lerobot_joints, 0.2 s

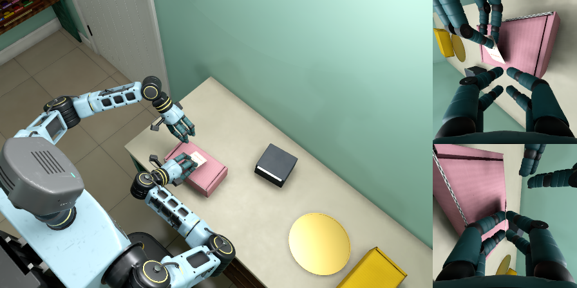R joints 42 16 -87 113 -16 -100 88, 447 5 119, 85 -7 -53, 53 -5 85, 0, tips 18 -5 131, 19 8 131, -19 8 130, -19 -6 130. L joints 47 38 -49 91 87 -73 -51, 512 81 142, 4 -64 -77, -4 77 -64, 4, tips 18 10 131, 19 -10 131, -19 -10 131, -19 10 131. Torso joints 732. Base. Camera 111 -406 1270, 35 30 -89, 66 -75 1
{"right_j1.pos": 41.9, "right_j2.pos": 15.8, "right_j3.pos": -86.9, "right_j4.pos": 112.7, "right_j5.pos": -15.9, "right_j6.pos": -100.1, "right_j7.pos": 87.9, "right_grip.pos": 0, "right_thumb_x.pos": 18.2, "right_thumb_y.pos": -4.5, "right_thumb_z.pos": 131.3, "right_index_x.pos": 18.6, "right_index_y.pos": 8.1, "right_index_z.pos": 131.2, "right_middle_x.pos": -18.6, "right_middle_y.pos": 7.5, "right_middle_z.pos": 130.3, "right_ring_x.pos": -18.6, "right_ring_y.pos": -5.7, "right_ring_z.pos": 130.5, "left_j1.pos": 46.5, "left_j2.pos": 38.2, "left_j3.pos": -49.0, "left_j4.pos": 91.4, "left_j5.pos": 87.2, "left_j6.pos": -73.2, "left_j7.pos": -50.7, "left_grip.pos": 4, "left_thumb_x.pos": 18.3, "left_thumb_y.pos": 10.1, "left_thumb_z.pos": 130.9, "left_index_x.pos": 18.6, "left_index_y.pos": -10.2, "left_index_z.pos": 131.2, "left_middle_x.pos": -18.6, "left_middle_y.pos": -10.2, "left_middle_z.pos": 131.1, "left_ring_x.pos": -18.6, "left_ring_y.pos": 9.9, "left_ring_z.pos": 131.1, "t1.pos": 732.2, "forward.pos": 0.0, "left.pos": 0.0, "turn_left.pos": 0.0}

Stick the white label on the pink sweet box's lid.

{"right_j1.pos": 41.7, "right_j2.pos": 15.8, "right_j3.pos": -87.1, "right_j4.pos": 112.4, "right_j5.pos": -16.1, "right_j6.pos": -99.8, "right_j7.pos": 88.2, "right_grip.pos": 0, "right_thumb_x.pos": 18.2, "right_thumb_y.pos": -0.1, "right_thumb_z.pos": 129.4, "right_index_x.pos": 18.6, "right_index_y.pos": 0.4, "right_index_z.pos": 127.8, "right_middle_x.pos": -18.6, "right_middle_y.pos": 1.9, "right_middle_z.pos": 127.8, "right_ring_x.pos": -18.6, "right_ring_y.pos": -0.8, "right_ring_z.pos": 128.5, "left_j1.pos": 46.2, "left_j2.pos": 37.8, "left_j3.pos": -49.4, "left_j4.pos": 92.3, "left_j5.pos": 85.9, "left_j6.pos": -72.0, "left_j7.pos": -50.0, "left_grip.pos": 3, "left_thumb_x.pos": 18.8, "left_thumb_y.pos": 10.2, "left_thumb_z.pos": 131.1, "left_index_x.pos": 18.6, "left_index_y.pos": -10.0, "left_index_z.pos": 131.2, "left_middle_x.pos": -18.6, "left_middle_y.pos": -10.1, "left_middle_z.pos": 131.1, "left_ring_x.pos": -18.6, "left_ring_y.pos": 9.8, "left_ring_z.pos": 131.1, "t1.pos": 732.2, "forward.pos": 0.1, "left.pos": -0.1, "turn_left.pos": 0.0}
